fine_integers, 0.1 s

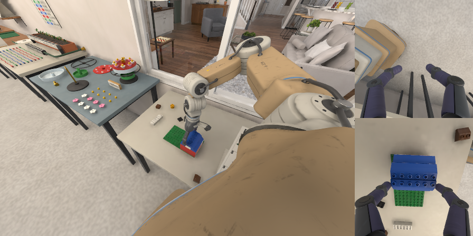R 291 -338 110, 0 -1 -100, -24 97 -1, 95, tips 0 -58 146, 0 54 146. L 277 342 133, 0 0 -100, 73 68 0, 51, tips 0 34 146, 0 -33 146. Base. Head -42 48. Camera 80 -53 643, 49 -45 -75, -67 -74 0
29123,-33792,10965,3796,-31162,153,9544,0,-5769,14585,0,5435,14619,27730,34171,13270,-12464,-28781,7,5112,0,3432,14619,0,-3340,14638,0,0,0,-7344,8391

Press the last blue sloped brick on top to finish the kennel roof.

29434,-33857,13242,3796,-31161,172,10714,0,-6169,14585,0,6149,14712,27727,34179,13271,-12465,-28789,21,5169,0,3374,14540,0,-3302,14623,9,8,3,-7340,8391
